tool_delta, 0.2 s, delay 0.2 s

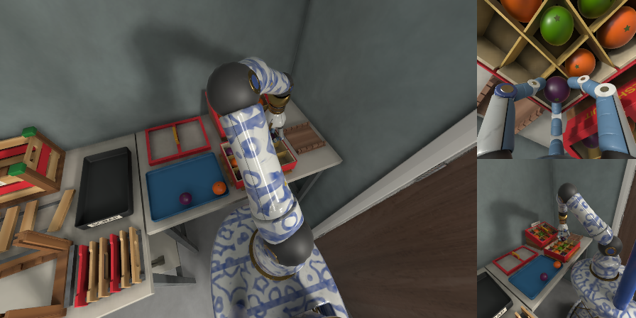R 139 612 533, 0 100 0, -59 0 81, 41, tips 0 -27 146, 25 14 146, -25 15 146. Base. Head -16 56. Camera 672, 0 83 56, 100 0 0

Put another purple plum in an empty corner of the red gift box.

R501500480500500500507t500496500i504501500m498501499 B500500500
